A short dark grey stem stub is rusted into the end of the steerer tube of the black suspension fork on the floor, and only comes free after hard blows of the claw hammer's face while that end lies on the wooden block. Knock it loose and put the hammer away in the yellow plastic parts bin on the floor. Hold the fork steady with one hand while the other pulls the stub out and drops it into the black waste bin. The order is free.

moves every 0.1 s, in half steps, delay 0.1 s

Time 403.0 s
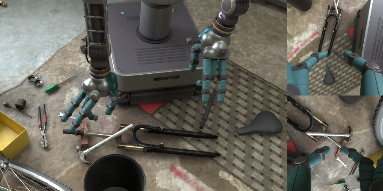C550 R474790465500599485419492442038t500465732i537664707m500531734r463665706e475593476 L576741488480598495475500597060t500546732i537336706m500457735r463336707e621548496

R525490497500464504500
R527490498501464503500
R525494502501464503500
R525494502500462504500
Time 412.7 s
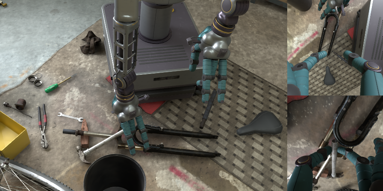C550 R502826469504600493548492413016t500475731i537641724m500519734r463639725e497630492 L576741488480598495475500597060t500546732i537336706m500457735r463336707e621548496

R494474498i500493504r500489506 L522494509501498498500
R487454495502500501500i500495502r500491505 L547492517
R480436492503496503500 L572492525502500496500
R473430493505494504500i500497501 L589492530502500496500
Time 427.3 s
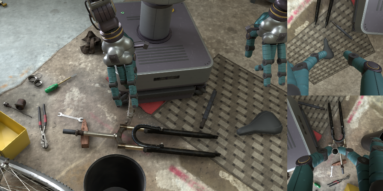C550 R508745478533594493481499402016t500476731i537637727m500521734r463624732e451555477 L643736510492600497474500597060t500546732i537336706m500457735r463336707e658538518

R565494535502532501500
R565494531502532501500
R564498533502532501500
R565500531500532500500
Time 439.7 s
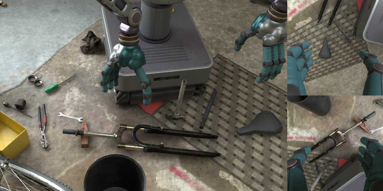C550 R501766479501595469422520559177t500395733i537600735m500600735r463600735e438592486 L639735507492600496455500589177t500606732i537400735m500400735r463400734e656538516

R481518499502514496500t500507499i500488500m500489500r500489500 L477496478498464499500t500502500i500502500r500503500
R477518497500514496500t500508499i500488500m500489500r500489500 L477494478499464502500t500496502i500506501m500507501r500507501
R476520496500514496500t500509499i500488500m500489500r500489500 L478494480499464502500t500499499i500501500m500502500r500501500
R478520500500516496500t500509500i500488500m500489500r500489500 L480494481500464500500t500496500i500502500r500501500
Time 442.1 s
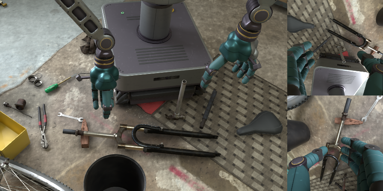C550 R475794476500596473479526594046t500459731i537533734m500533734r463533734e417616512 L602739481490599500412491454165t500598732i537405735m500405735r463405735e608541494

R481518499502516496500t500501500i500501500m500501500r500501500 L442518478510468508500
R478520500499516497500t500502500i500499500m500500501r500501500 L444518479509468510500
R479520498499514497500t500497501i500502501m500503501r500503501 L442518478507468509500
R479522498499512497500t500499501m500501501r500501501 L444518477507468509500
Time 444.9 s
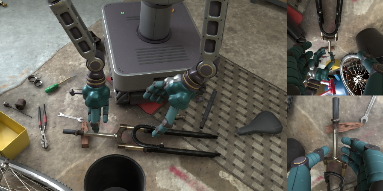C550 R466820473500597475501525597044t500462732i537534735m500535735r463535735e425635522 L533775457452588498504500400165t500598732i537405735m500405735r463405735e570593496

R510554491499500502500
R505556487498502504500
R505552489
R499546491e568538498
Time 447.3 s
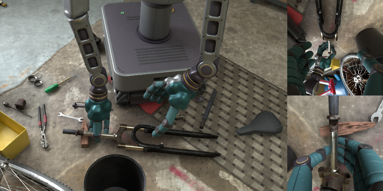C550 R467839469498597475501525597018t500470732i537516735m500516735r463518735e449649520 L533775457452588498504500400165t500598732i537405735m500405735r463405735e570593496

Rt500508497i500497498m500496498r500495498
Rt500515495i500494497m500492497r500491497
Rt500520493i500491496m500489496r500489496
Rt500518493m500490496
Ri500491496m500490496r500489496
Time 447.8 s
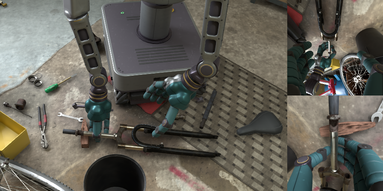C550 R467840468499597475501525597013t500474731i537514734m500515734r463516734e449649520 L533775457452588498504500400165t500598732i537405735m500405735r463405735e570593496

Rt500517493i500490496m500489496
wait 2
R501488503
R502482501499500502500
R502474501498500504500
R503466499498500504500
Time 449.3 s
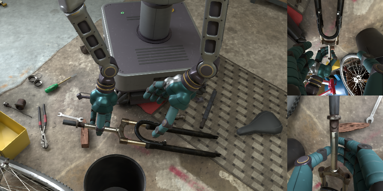C550 R470820467487596474497525597012t500474731i537514734m500515735r463517735e441634508 L533775457452588498503500400165t500598732i537405735m500405735r463405735e570593496

R522408483500498515500
R526408485500498515500
R528408484500498515500
R529412486500498515500
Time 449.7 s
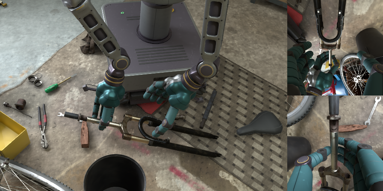C550 R474804464477594474492525597012t500474731i537513734m500515735r463517735e443623499 L533775457452588498503500400165t500598732i537405735m500405735r463405735e570593496

R529416486500498515500
R531420489500498515500
R531426487500498515500
R530432491499498513500
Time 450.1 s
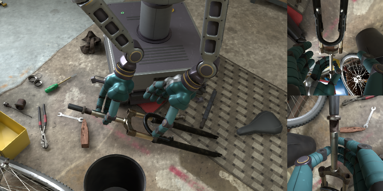C550 R479789462469591474488523596012t500474731i537513734m500515735r463517735e449614490 L533775457452588498503500400165t500598732i537405735m500405735r463405735e570593496

R525442491499500513500
R521450496498500510500
R519458497499500508500
R515466500
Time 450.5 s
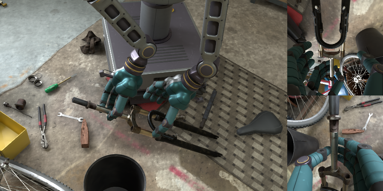C550 R484779460462589474486522596012t500474731i537513734m500515735r463516735e456609485 L533775457452588498504500400165t500598732i537405735m500405735r463405735e570593496

R511474500498500504500
R506482502
hold
hold
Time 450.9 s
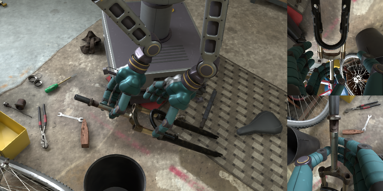C550 R486775460459587474485522596012t500474731i537513734m500515735r463516735e458607484 L533775457452588498504500400165t500598732i537405735m500405735r463405735e570593496

L497514514
L489532526499500502500
L480554528
L471560518499500502500
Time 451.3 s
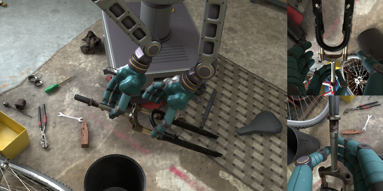C550 R486775460459587474485522596012t500474731i537513734m500515735r463517735e458607484 L532779460452587499503500400165t500598732i537405735m500405735r463405735e570596496

L467558508
L471550503
L476538501
L482528501e508542518
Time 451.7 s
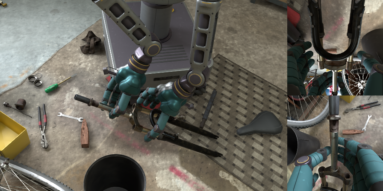C550 R486775460459587474485522596012t500474731i537513734m500515735r463517735e458607484 L525791461451587500502502400165t500598732i537405735m500405735r463405735e568610502

L492514499e516524509
hold
hold
L499496502t500496500i500502499m500501499r500503500
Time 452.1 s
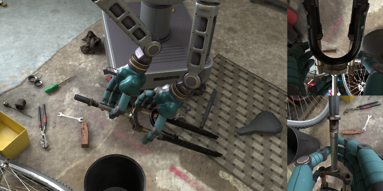C550 R486775460459587474485522596012t500474731i537513734m500515735r463517735e458607484 L524795461451587499503500400165t500598732i537405735m500405735r463405735e569615504

Lt500494500i500504499m500503499r500505500
Rt500516494m500488495r500488495 Li500504500m500504500
Li500506500m500505500r500505500
Li500506500m500506500r500505500
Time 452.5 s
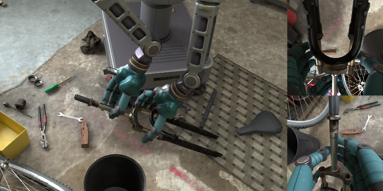C550 R486775460459587474485522596012t500474731i537513734m500515735r463516735e458607484 L524795461451587499503500400157t500593732i537408734m500408734r463409735e569615504

Lt500498500r500505500
Lt500497500i500506500m500505500r500505500
Lt500496500i500506500m500506500r500505500
Lt500496500i500506500m500506500r500505500
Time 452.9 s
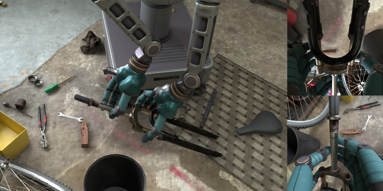C550 R486775460459587473485522596012t500474731i537513734m500514735r463516734e458607484 L524795461451587499503500400149t500591732i537415734m500414734r463415734e569615504

Lt500496500i500506500m500506500r500505500
Lt500496500i500506500m500506500r500505500
Lt500496500i500506500m500506500r500505500
Lt500495500i500506500m500506500r500505500
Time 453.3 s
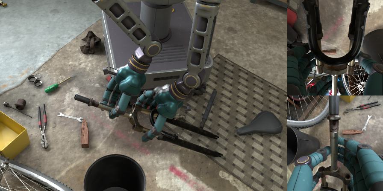C550 R486775460459587473485522596012t500474731i537513734m500514735r463516734e458607484 L524795461451587499503500400138t500587731i537422734m500421734r463420734e569615504

Lt500495500i500506500m500506500r500501500
Lt500495500i500506500m500506500
Lt500494500i500501500m500506500r500499500
Lt500496501i500502501m500502501r500503501
Lt500488501i500506500m500505500r500508500
Lt500481500i500512500m500510500r500512500
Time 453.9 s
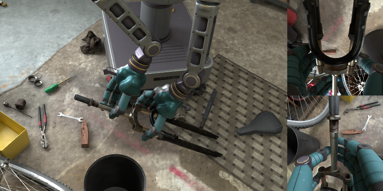C550 R486775460459587473485522596012t500474731i537513734m500514735r463516734e458607484 L524795461451587499503500400128t500582732i537426734m500426735r463421735e569615504

Lt500479500i500513500m500512500r500513500
Lt500478500i500514500m500513500r500514500
Lm500513500
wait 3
R500496500t500512496i500493497m500491496r500491497
Rt500504499i500498499m500497499r500497499
Rt500499500i500501500m500501500r500501500
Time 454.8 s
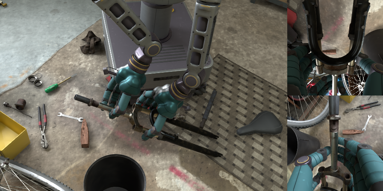C550 R486775460459587473485522596012t500474731i537513734m500514735r463516734e458607484 L524795461451587498503500400125t500581732i537428734m500428734r463423734e569615504

Rt500499500m500502500r500502500
Rt500498500i500502500m500502500r500502500
Rt500498499i500502499m500501499r500502499
Rt500494499i500506499m500506499r500506499
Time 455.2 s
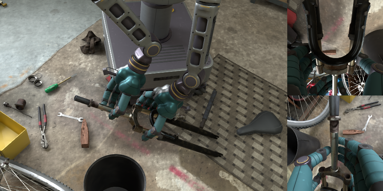C550 R486776460459587473485522596018t500472732i537517735m500518735r463520735e458608484 L524796461451587498503500400125t500581732i537428734m500428734r463423735e569616505

Rt500487500i500510498m500510498r500510498
Rt500485501i500514499m500513498r500514499
Rt500491501i500518499m500517499r500512500
Rt500498501i500512501m500510501
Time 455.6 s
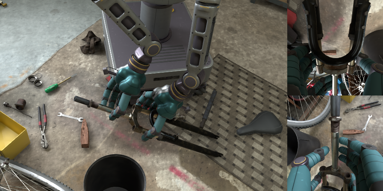C550 R486775460459587473485523596037t500462731i537527733m500527734r463529734e458607484 L523796461452587499503500400125t500582732i537428734m500428735r463423735e569617505

Rt500502500i500505501m500504501r500503501
Rt500503500i500499501
hold
Rt500502500
Rr500499500
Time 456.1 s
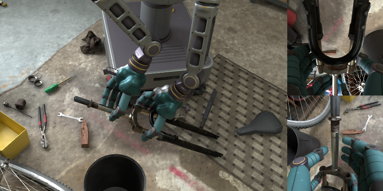C550 R486775460459587473485522596047t500460732i537536734m500536734r463536735e458607484 L523796461452587498503500400125t500582732i537428734m500428735r463423735e569616505

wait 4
R501494503
hold
hold
R502496501
hold
hold
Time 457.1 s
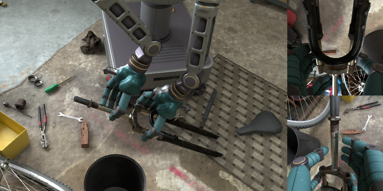C550 R486775460459587473485522596046t500461732i537536734m500536734r463536735e458607484 L523796461452587498503500400125t500582732i537428734m500428735r463423735e569616505

R510474508
R520450515
R525426519501500498500
R515418517503500493500
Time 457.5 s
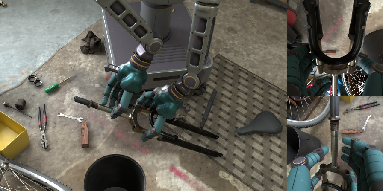C550 R488771461460587473485523596046t500461732i537536734m500536734r463536735e458604483 L523796461452587498503500400125t500582732i537428734m500428735r463423735e569616505

R490418509505500483500 L504482502
R464424498506500474500 L506480502499500502500
R445426492508500469500 L508476501498500504500
R441422491509498467500 L511472500500500504500
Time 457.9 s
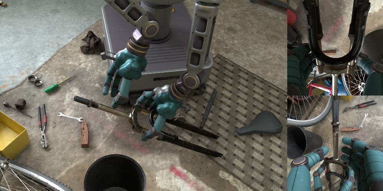C550 R488756463469592475487522597046t500461732i537536734m500536734r463536735e445589482 L523796461451587498503500400125t500582732i537428734m500428735r463423735e569616505

R444414490509498467500 L515468500500500506500
R450408490509498467500 L518464499500500506500
R456402491509498467500 L523452503501500509500
R462400493511498468500e441372549 L523448503500500511500
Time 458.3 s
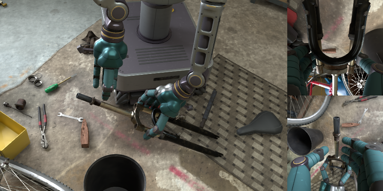C550 R478740461491598480490519598046t500461732i537536734m500536734r463536735e421565492 L526793461449586498504500400125t500582732i537428734m500428735r463423735e573613503

R470404494510498470500e470374537 L526450500500500511500
R479414498510498470500 L523458501501500509500
R490438503508498475500 L519464501501500507500
R494458498506500481500e541432484 L514470502500502506500
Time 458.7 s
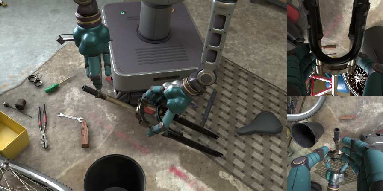C550 R473722460513598486493515599046t500462732i537536734m500536734r463535735e412540500 L530786461443582497504500400125t500582732i537428735m500428735r463424735e581608500

R498472499505500487500e514470497 L513474501500502504500
R497472497505500489500e467502528 L514474502500500504500
R498474504504498484500e430530556 L514470502500500504500
R498472504506498481500e405552578 L516470502500500506500
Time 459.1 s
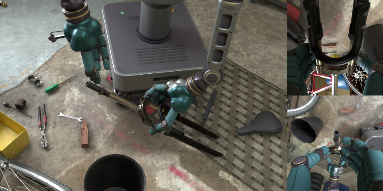C550 R472715459524597489494512599046t500462732i537536734m500536734r463535735e412532503 L532783461440580498503500400125t500582732i537428735m500428735r463424735e585607499

R499474502505500476500 L517470501500500506500
R497472501504500474500 L519470501500500506500
R493474501505500472500 L519468501500500506500
R487478501505500467500 L516470502500500506500
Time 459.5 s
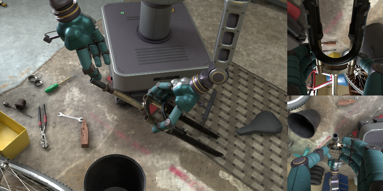C550 R472710459536593494495508600046t500462732i537536734m500536734r463535735e395542518 L535779461437578497504500400125t500582732i537428735m500428735r463424735e589605499

R483482499506500464500 L517474501500500504500
R476490501507500462500 L513478501500500504500
R472494499507502462500 L510480502
R470500500505502466500
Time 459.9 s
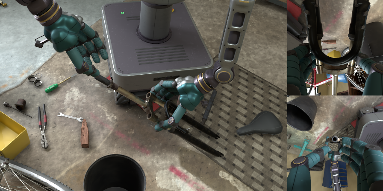C550 R469706459556583500495504600046t500462732i537536734m500536734r463535735e382562537 L537776461435576498504500400125t500582732i537428735m500428735r463424735e593604499

R471502503504502469500 L504484502
R477504504503502477500
R483504504502502484500
R490500503500500489500
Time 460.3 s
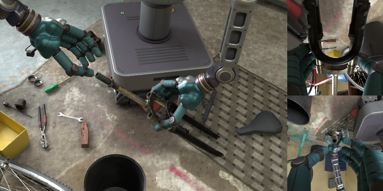C550 R464706459572570502496500600046t500462732i537536734m500536734r463535735e379581546 L537776462434575498504500400125t500582732i537428735m500428735r463424735e594604498

hold
hold
hold
hold
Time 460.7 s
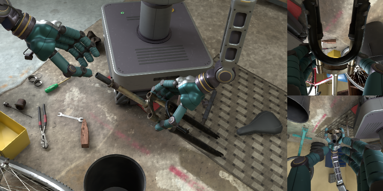C550 R463707459575566503496500600046t500462732i537536734m500536734r463535735e379585548 L537776462434575498503500400125t500582732i537428735m500428735r463424735e594604498

R514508502t500503500i500497500m500497500r500497500
R530522501t500503499i500499500m500499500r500499500
R544532503t500506498i500497499m500498499r500497499
R544534503500502500500t500501500i500500501m500501500r500499500
